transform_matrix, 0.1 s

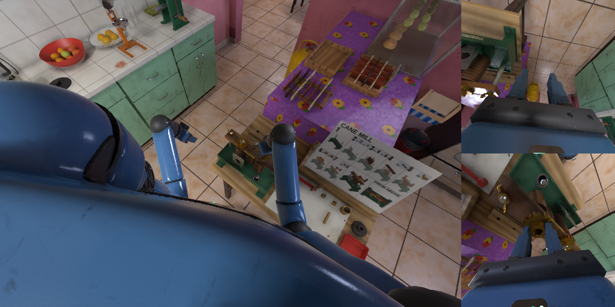R 466 29 1054, 16 14 -98, -67 74 0, 30. L 421 396 1014, 41 -11 -90, 26 97 0, 41. Base. Camera 88 26 1731, 41 19 -89, 41 -91 0
right matrix: -0.724 -0.672 0.156 0.466 -0.656 0.741 0.144 0.029 -0.212 0.002 -0.977 1.054; gripper: 0.030
left matrix: -0.874 0.257 0.412 0.421 0.231 0.966 -0.113 0.396 -0.428 -0.004 -0.904 1.014; gripper: 0.041
base: 0.000 0.000 0.000

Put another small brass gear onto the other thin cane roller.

right matrix: -0.724 -0.672 0.157 0.465 -0.656 0.741 0.144 0.028 -0.213 0.001 -0.977 1.049; gripper: 0.017
left matrix: -0.874 0.257 0.413 0.421 0.231 0.966 -0.114 0.396 -0.428 -0.004 -0.904 1.014
